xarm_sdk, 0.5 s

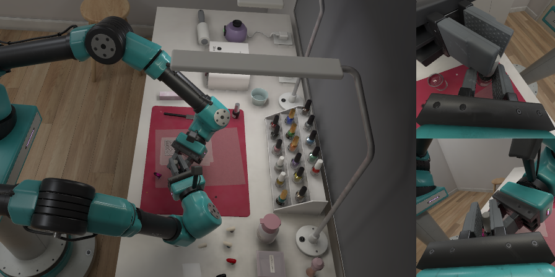R 667 -13 169, -49 87 6, 87 49 1, 16. L 666 -3 119, -47 -80 -38, -87 50 1, 27. Camera 742 -639 1136, 1 60 -80, 100 6 6
right.set_servo_cartesian([667.1, -13.2, 168.8, 5.9, -86.4, -66.9])
right.set_gripper_position(144)
left.set_servo_cartesian([666.4, -3.2, 118.6, 179.1, -67.7, -119.2])
left.set_gripper_position(247)

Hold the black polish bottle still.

right.set_servo_cartesian([667.2, -13.2, 168.9, 5.8, -86.4, -66.7])
right.set_gripper_position(2)
left.set_servo_cartesian([666.5, -3.2, 118.6, 179.2, -67.7, -119.3])
left.set_gripper_position(0)
